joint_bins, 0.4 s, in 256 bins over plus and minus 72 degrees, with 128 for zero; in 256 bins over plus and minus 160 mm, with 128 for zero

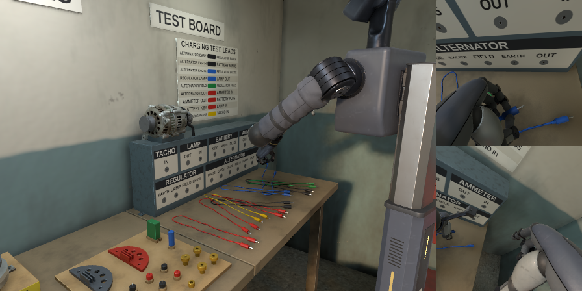R joints 86 56 -77 131 59 -88 73, 475 -182 355, 0 0 -100, 100 0 0, 72, tips 15 -12 123, 15 106 124, 6 44 75, -10 40 66, -21 39 60. L joints 51 10 -74 78 26 -79 119, 570 -33 85, 4 -44 -90, -70 -65 30, 0, tips 19 -36 105, 19 -57 107, 6 -45 63, -10 -43 56, -22 -42 51. Torso joints 811. Base. Camera -446 1030 496, 79 -58 -21, -59 -81 0

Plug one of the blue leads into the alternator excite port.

128 128 128 128 128 128 128 191 128 128 128 128 128 128 128 128 128 128 128 128 128 128 128 112 145 147 149 128 118 161 0 128 126 126 128 129 126 128 128 128 128 128 128 128 128 128 128 128 128 128
